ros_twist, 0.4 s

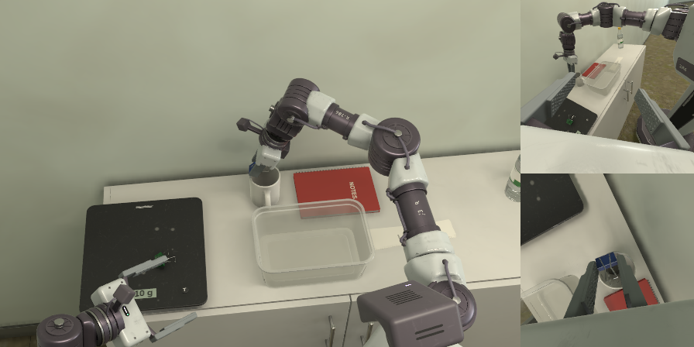R 665 -386 135, 34 13 -93, 52 -85 7, 31. L 466 83 381, -17 -93 -32, -86 30 -41, 104. Camera -61 480 1485, 40 -49 -77, -78 -63 -1

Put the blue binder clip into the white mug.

right_twist: {linear: {x: -0.023, y: -0.041, z: -0.010}, angular: {x: 0.00, y: 0.00, z: 0.00}}
right_gripper: {position: 0.000}
left_twist: {linear: {x: 0.000, y: -0.001, z: 0.000}, angular: {x: 0.00, y: 0.00, z: 0.00}}
left_gripper: {position: 0.104}
